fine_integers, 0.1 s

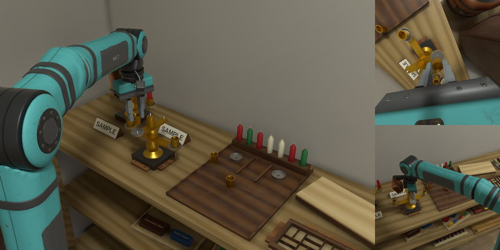R 544 334 193, 0 0 -100, -99 17 0, 25. Camera -80 -537 782, 60 62 -51, 71 -70 -2
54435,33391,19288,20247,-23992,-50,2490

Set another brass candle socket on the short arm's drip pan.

54401,33356,18962,20246,-23993,-49,5
